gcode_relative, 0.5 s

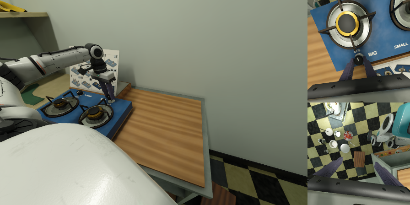R 220 -381 211, 0 0 -100, 0 100 0, 128. L 343 584 128, 0 0 -100, -24 97 0, 35. Base. Head 40 41. Camera 134 54 518, 57 48 -66, 64 -76 0

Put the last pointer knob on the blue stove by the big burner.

T2 G91 G1 X0.1 Y1.5 Z-15.2 A0.0 B0.0 C0.0 S24.6
